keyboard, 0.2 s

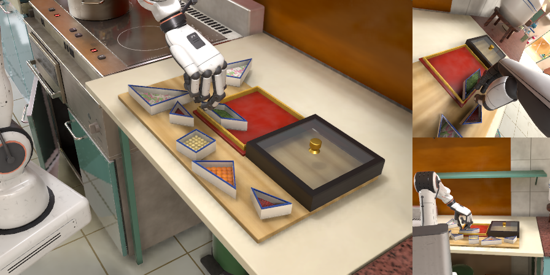R -4 620 1007, -3 100 4, 78 5 -62, 11, tips 22 50 176, 33 83 178, 9 83 178, -14 57 94, -30 56 84. Base. Camera 709, 0 59 81, 100 -1 0

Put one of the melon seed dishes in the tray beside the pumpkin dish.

> a8 s1 e8
